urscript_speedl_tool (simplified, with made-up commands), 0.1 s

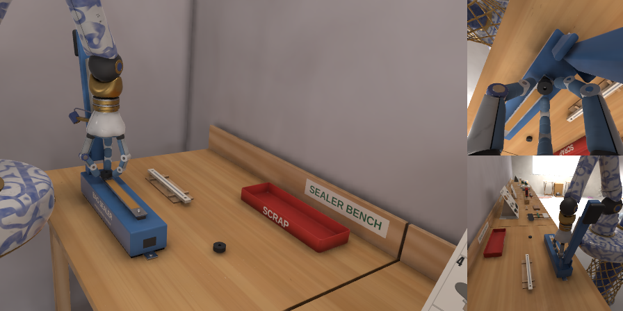R -276 395 940, -1 100 -1, 75 1 66, 35, tips 0 -26 146, 23 13 146, -22 12 146. Base. Camera 490, 3 33 94, 100 -9 0

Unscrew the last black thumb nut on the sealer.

speedl(in_tool([0.003, 0.000, 0.014, 0.00, 0.00, 0.00]), a=5)
rq_move(192)
set_thumb([0.000, 0.000, 0.000])
set_index([0.000, 0.000, 0.000])
set_middle([0.000, 0.000, 0.000])
set_base([0.000, 0.000, 0.00])
